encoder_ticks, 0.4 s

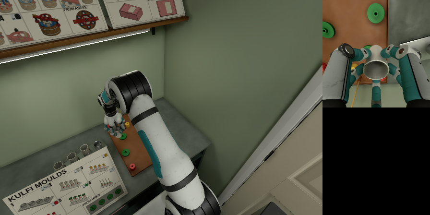R joints -2 46 87 0 47 -30, 663 20 146, -1 0 -100, 85 52 -1, 39, tips 0 -28 146, 26 -9 146, 16 22 146, -16 22 146, -27 -8 146. Torso joints 781. Base. Camera 11 140 912, 59 -42 -69, -57 -82 0
2027,2570,3038,2045,2588,1712,39,0,-28,146,26,-9,146,16,22,146,-16,22,146,-27,-8,146,781,0,0,2048

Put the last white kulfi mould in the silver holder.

1940,2648,2900,2043,2646,1774,25,0,-25,145,22,-8,144,13,19,144,-13,19,144,-22,-7,144,781,0,0,2048
